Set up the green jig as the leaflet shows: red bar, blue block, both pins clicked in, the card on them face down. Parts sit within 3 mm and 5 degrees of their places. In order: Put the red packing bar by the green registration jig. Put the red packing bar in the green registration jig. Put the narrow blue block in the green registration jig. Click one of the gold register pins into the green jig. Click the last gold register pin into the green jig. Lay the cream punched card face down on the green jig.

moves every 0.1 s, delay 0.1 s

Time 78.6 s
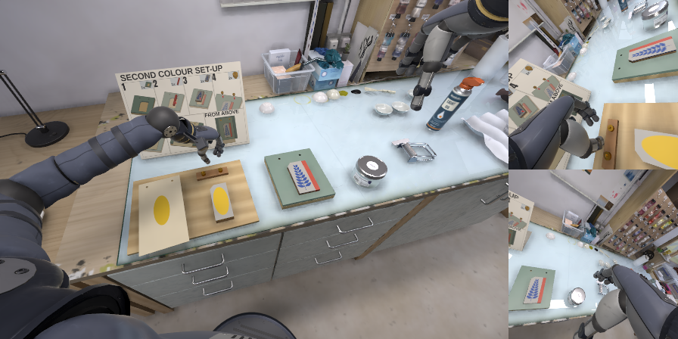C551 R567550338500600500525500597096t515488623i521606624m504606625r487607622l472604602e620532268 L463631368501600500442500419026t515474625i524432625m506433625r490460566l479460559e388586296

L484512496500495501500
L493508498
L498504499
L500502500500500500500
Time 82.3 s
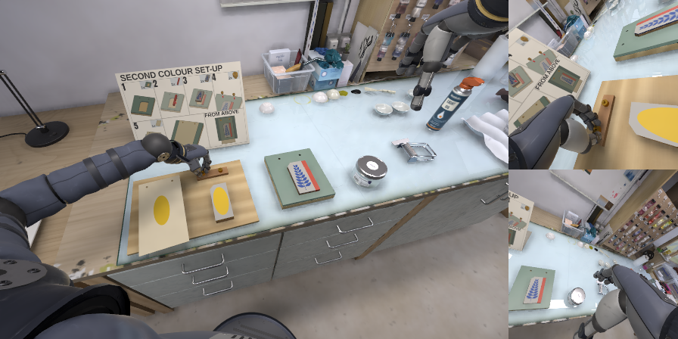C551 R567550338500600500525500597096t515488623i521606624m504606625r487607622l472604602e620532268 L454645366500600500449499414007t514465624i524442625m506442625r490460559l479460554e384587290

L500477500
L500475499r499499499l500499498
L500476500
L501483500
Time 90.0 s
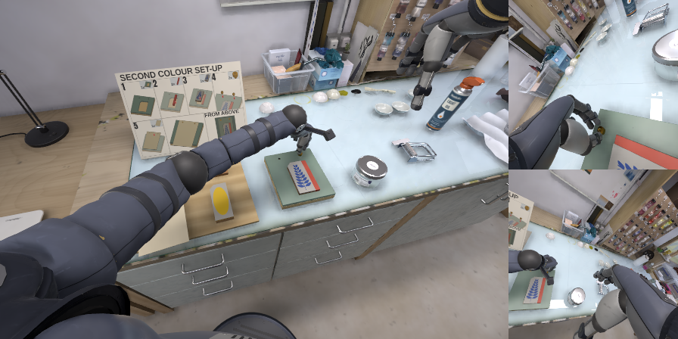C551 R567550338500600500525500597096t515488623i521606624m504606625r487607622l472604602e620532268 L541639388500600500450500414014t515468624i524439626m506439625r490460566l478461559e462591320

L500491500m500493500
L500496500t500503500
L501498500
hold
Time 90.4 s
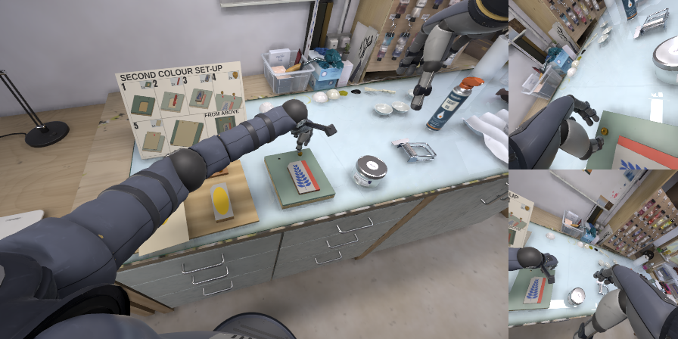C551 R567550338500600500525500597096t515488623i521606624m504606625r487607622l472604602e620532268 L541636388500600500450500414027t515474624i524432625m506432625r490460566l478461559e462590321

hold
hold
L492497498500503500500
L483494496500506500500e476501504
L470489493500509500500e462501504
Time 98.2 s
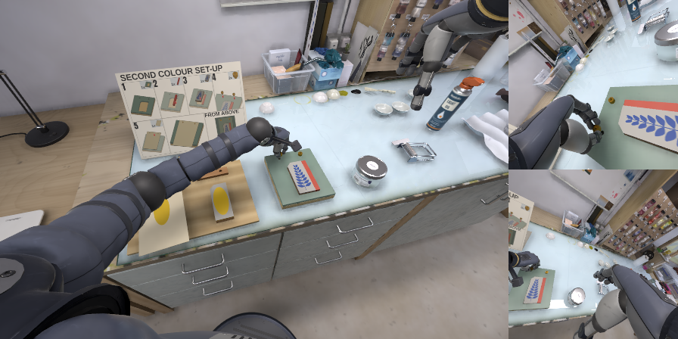C551 R567550338500600500525500597096t515488623i521606624m504606625r487607622l472604602e620532268 L522641383508599507450510414008t515464624i524440625m506441624r490457556l478458551e438602315

hold
hold
hold
L499502500500500499500t501491498i499505499
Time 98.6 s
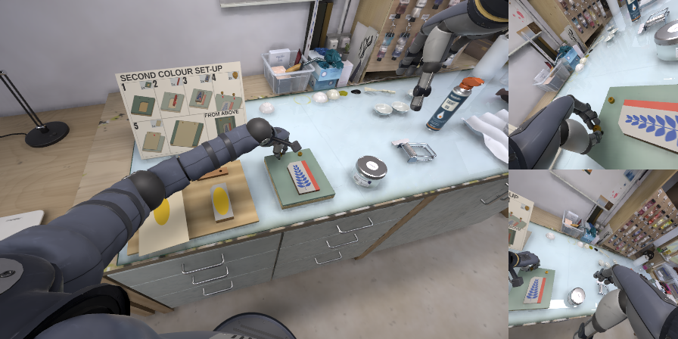C551 R567550338500600500525500597096t515488623i521606624m504606625r487607622l472604602e620533268 L522641383508599508450510414009t515464624i524440625m506441624r490457556l478458551e438601315

L498505499i499505498m500504498
L499506499499500499500t501491497
L500505500
L500505500
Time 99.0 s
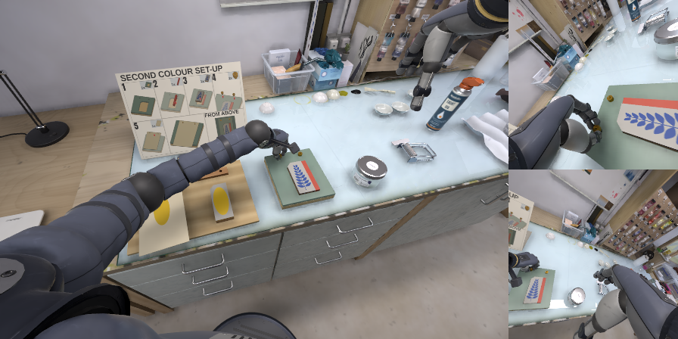C551 R567550338500600500525500597096t515488623i521606624m504606625r487607622l472604602e620533268 L522643383509599507450510414008t515464624i524440625m506441624r490457556l478458551e437602315

L500507500500499500500
L500508500500492500500t501489497i499506499
L500508500500484500500t501487496i499506498m499505499
L501508500500481500500t501486495i499507498m499505498
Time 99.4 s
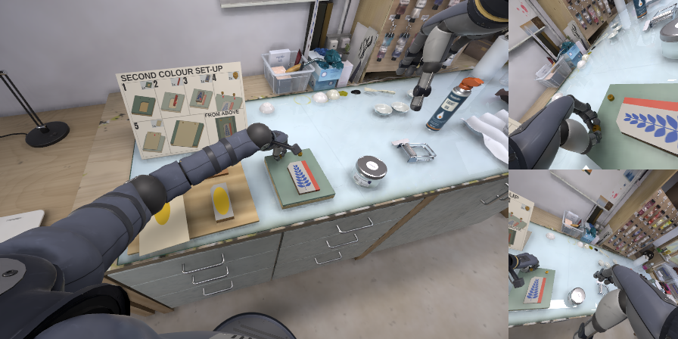C551 R567550338500600500525500597096t515488623i521606624m504606625r487607622l472604602e620533268 L522645383509599508461511409008t515463624i524440625m506441624r490457556l478458551e440604314

L501507500500481501500
L501507500499481501500m500505498
L500507501499482501500
L500506501500488501500
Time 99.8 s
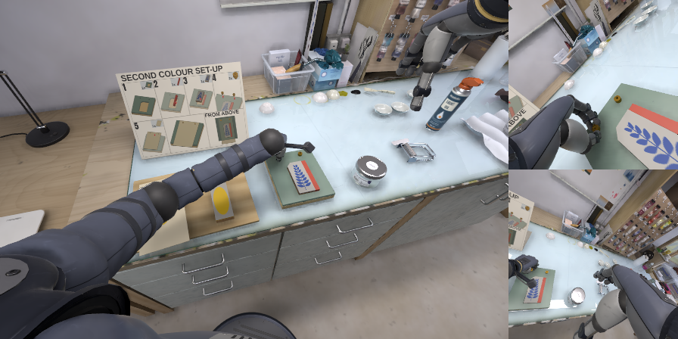C551 R567550338500600500525500597096t515488623i521606624m504606625r487607622l472604602e620533268 L522645383506599510487511401007t515463623i524440625m505441624r490457556l478458551e447607312

L499505501
L499505501
hold
hold
L499502501t501493498i499504499m500503499
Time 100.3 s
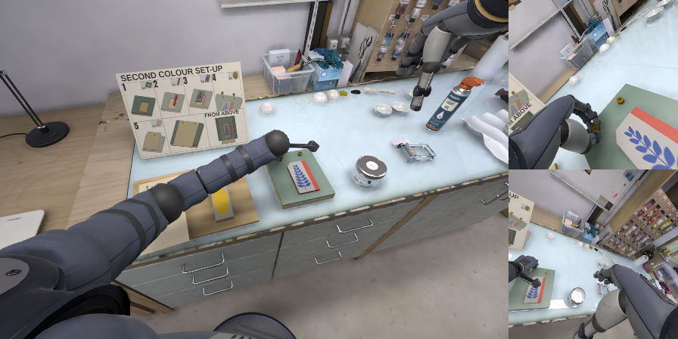C551 R567550338500600500525500597096t515488623i521606624m504606625r487607622l472604602e620533268 L522645383505599511491511401007t515463623i524440625m506441624r490457556l478458551e448607311

L499500501t500501500i500501500m500501500
L500496502497500501500i500499500m500499500
L500493502494500503500i499500500m501499501r500502510l501503509
L501491501493500504500t501493498i499503499m501501499r500502509l501503507
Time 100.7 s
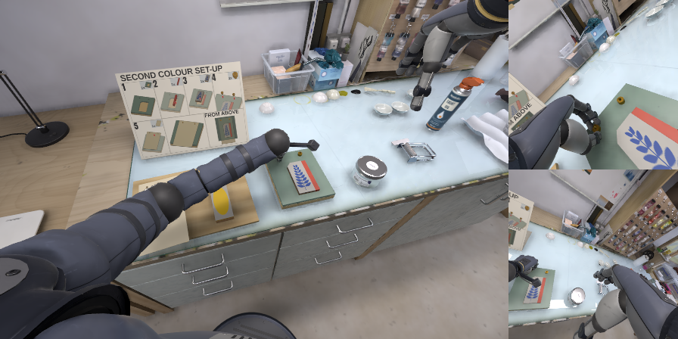C551 R567550338500600500525500597096t515488623i521606624m504606625r487607622l472604602e620532268 L522644383504600507491508401010t515465624i524439625m506440624r490457556l478458551e449605312

L502492500494500503500t502489497i499506498m500505498r500501503l501501503
L501495500t501492498i499504499m500504499r500500497l501499498e504493506
L501499500499500501500t501495499i500502500
L499502500t500496499i500502500m500502500r500500497l500500498
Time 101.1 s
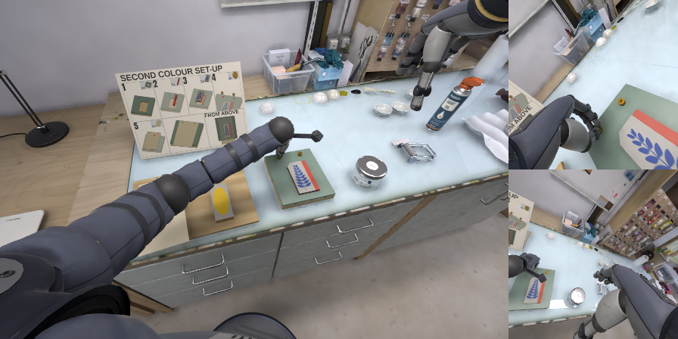C551 R567550338500600500525500597096t515488623i521606624m504606625r487607622l472604602e620532268 L522641383500600500491500400000t516456621i523444624m506444623r490459561l479460556e451602315

L500504500499501500500t499507503i501501501m500502501r500500505l500501504
L500506500500508500500t499510503m500502502
L500507499500515500500i500502501m500502502r500500505
L499509498499519500500i500503501m500502502
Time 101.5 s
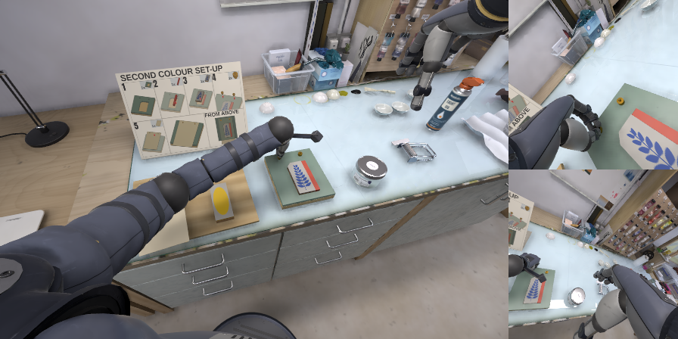C551 R567550338500600500525500597096t515488623i521606624m504606625r487607622l472604602e620532268 L522642383500600501482501402001t515462624i524445625m506447624r490460565l479461559e449602315

L499511499499520500500i500503500m500502501
L498511499499518500500t500496499i500501499m500499500
L498510498499511500500t501489497i499503499m500502499r500500498l500499498
Lt502483495i499505498m500504498r500500497l501500497
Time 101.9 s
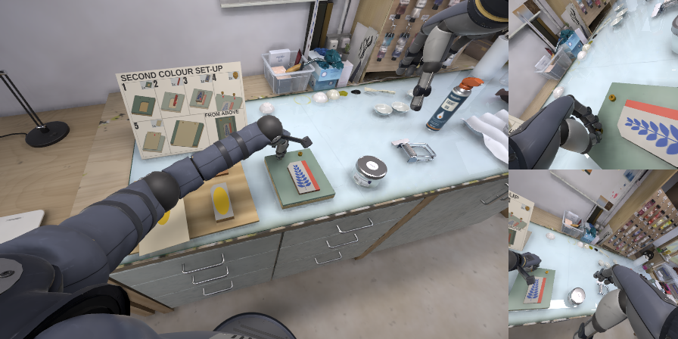C551 R567550338500600500525500597096t515488623i521606624m504606625r487607622l472604602e620533268 L522643383500600501459501409000t515464624i523448625m506450624r490460566l479461559e445602316

Lm500505498r500500497l501500497
L500500500500500500500t500494498i499503498m500501499r500500497l501500498
Lt500499500i500501500m500498501r500500497l500500498
Lt500499500m500499501r500499498l500499499
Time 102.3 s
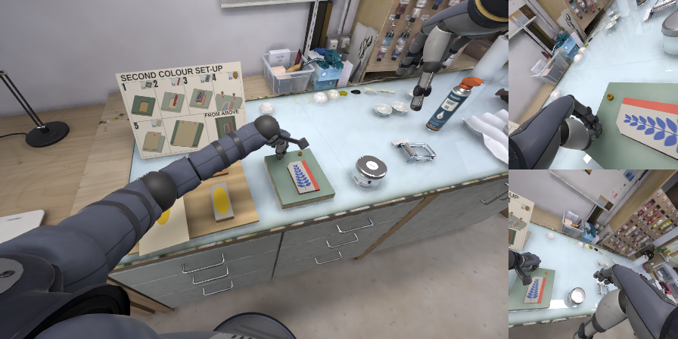C551 R567550338500600500525500597096t515488623i521606624m504606625r487607622l472604602e620533268 L522643383501600501456501410000t516456622i523450624m506452623r490460562l479461556e444602316

hold
Lt500497499i500501500
L500500501
L501498501t500502500i500496500m500495501r500500502l500500501
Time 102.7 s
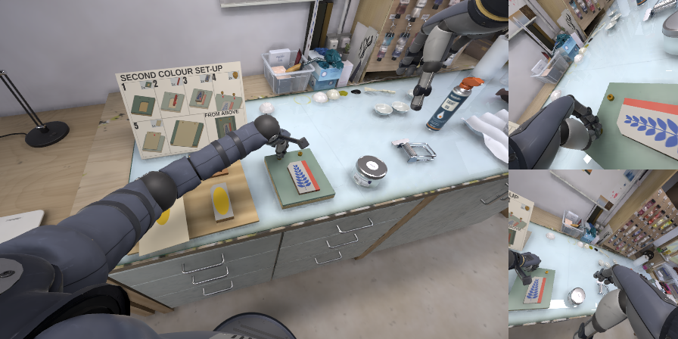C551 R567550338500600500525500597096t515488623i521606624m504606625r487607622l472604602e620532268 L522643383501600501456501410000t516457623i523450625m506452624r490459561l479460555e444602315

L500494501500501500500t499506501i500493501m500492501r500500503l500501503
L500488500499504500500t499516501i501484501m500482501r500499503l500501504
L499485499499506501500i501485501r500500502
L499487499i500490500r500500502l500500502
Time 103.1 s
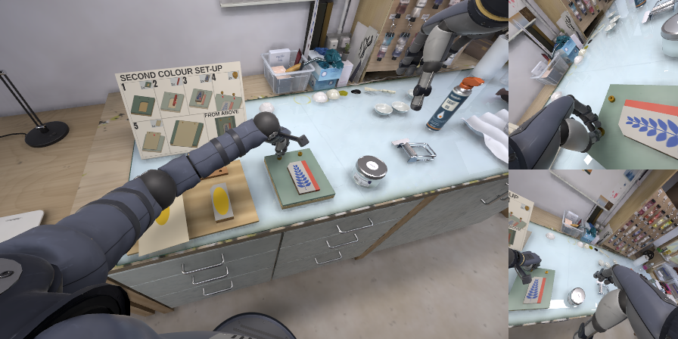C551 R567550338500600500525500597096t515488623i521606624m504606625r487607622l472604602e620532267 L522639383501600500452501412014t515468624i524439625m506438625r490459564l479461558e443600316

L499492500500502500500
Lr500501501
Lr500501501
hold
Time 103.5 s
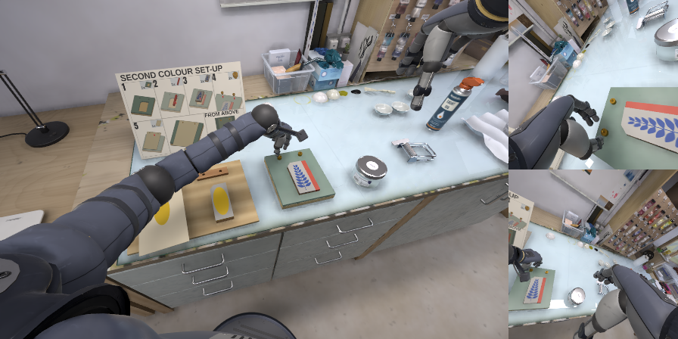C551 R567550338500600500525500597096t515488623i521606624m504606625r487607622l472604602e620532268 L522636383500600500449500414026t515474624i523432625m506432625r490460566l479461560e443599317

hold
L500494499
L500489499
L500486500
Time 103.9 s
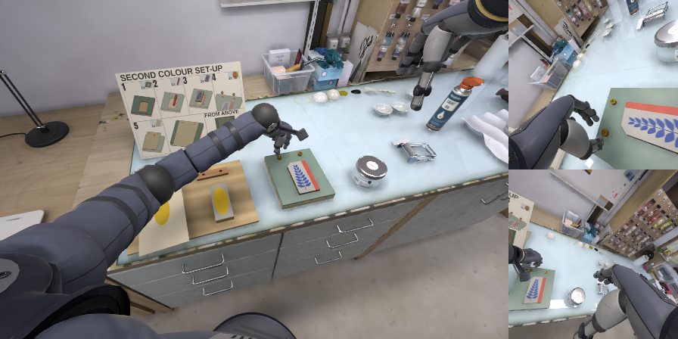C551 R567550338500600500525500597096t515488623i521606624m504606625r487607622l472604602e620532268 L522635383500600500449500414026t515474624i523432625m506432625r490460566l479461560e443599317

L500488500
L500493500
L500497500
hold
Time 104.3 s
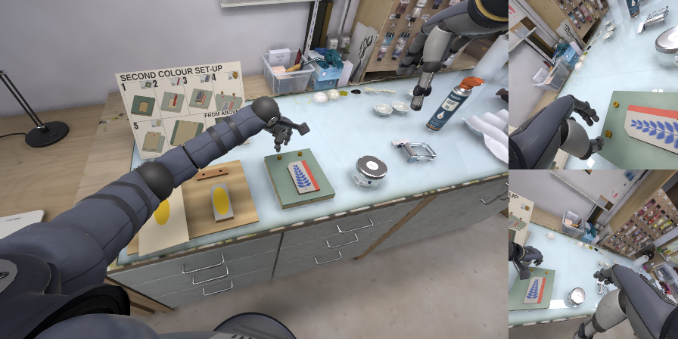C551 R567550338500600500525500597096t515488623i521606624m504606625r487607622l472604602e620532268 L522631383500600500450500414026t515474624i523432625m506432625r490460566l479461560e443597318

hold
hold
B496500507
B490500519
L498499499 B483500533
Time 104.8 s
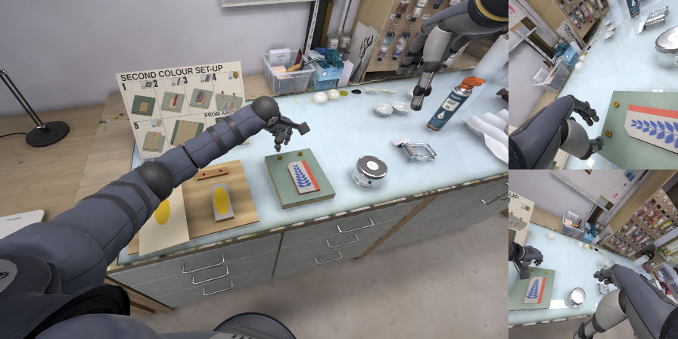C551 R567550338500600500525500597096t515488623i521606624m504606625r487607622l472604602e620532267 L522631383500600500450500414026t515474624i523432625m506432625r490460566l479461560e443597318

R496498497 L496498498500500500500 B477499545
R495498497 B472499556
R496499499 L497499499 B467498563
B463498569
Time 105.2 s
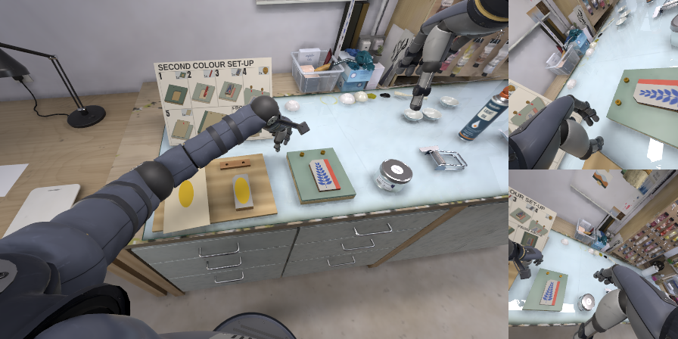C551 R567550338500600500525500597096t515488623i521606624m504606625r487607622l472604602e620532268 L521631383500600500450500414026t515474624i523432625m506432625r490460566l479461560e443597318

B462497573
L500499498 B461497574
B462497571
B464498567
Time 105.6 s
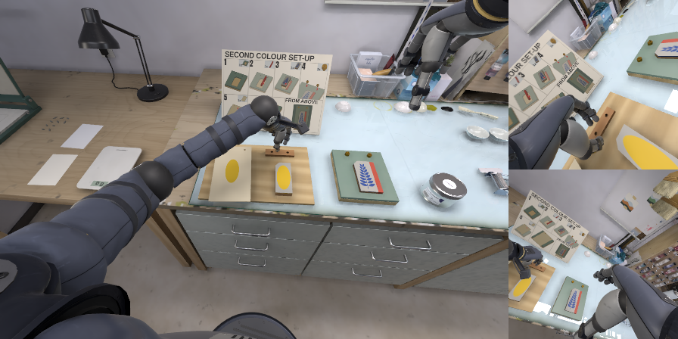C551 R567550338500600500525500597096t515488623i521606624m504606625r487607622l472604602e618532269 L521631383500600500450500414026t515474624i523432625m506432625r490460566l479461560e440597315

B467498561
B471498554
L502500500 B477499543
B484499530
